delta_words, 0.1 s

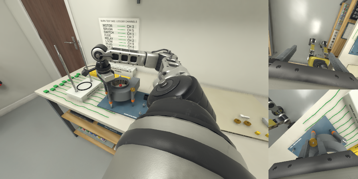R -147 337 421, 0 100 0, -64 0 77, 25. L -304 50 -131, 0 100 0, 40 0 91, 110. Base. Head -66 38. Camera 492, 0 62 79, 100 0 0

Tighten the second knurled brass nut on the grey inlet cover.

R right 1 up 1 cw 29 close 25 L right 1 B500500500 E500500
